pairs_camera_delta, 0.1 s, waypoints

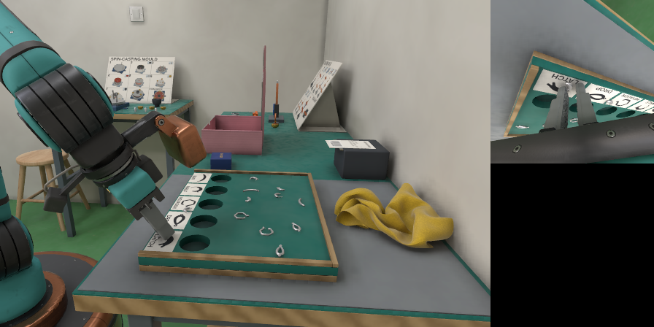R -130 101 524, 37 74 56, -61 -26 75, 13. Camera 303, 1 -95 -32

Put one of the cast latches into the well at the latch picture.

position x=+0 y=+0 z=+0 rotation rx=+0.0 ry=-0.1 rz=-0.1 grip=-5
